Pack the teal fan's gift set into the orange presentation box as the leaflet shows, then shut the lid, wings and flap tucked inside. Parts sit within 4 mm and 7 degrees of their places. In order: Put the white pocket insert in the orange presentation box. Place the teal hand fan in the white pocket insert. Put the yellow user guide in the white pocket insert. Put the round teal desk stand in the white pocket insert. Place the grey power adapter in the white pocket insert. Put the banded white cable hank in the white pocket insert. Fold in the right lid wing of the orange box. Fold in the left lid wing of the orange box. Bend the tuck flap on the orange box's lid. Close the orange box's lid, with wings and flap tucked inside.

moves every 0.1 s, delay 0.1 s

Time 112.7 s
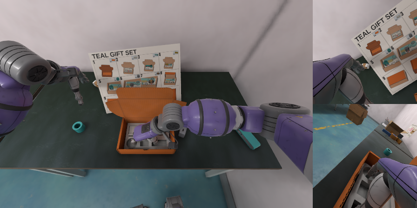C553 R484628292499600499400499499052t515501624i515592625m506544573r490540566e581569286 L425584328500600500520500402096t515512623i521394624m504394625r487393622e391563245 E489553

R500472500
R505467500
R514467501
R530475502
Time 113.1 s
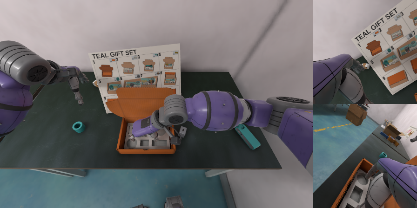C553 R487616292499600499400499499052t515501624i515592625m506544574r490540566e585564287 L425584328500600500520500402096t515512623i521394624m504394625r487393622e391563245 E489553

R548488504
R560498505
R565501506
R565501506499499500500
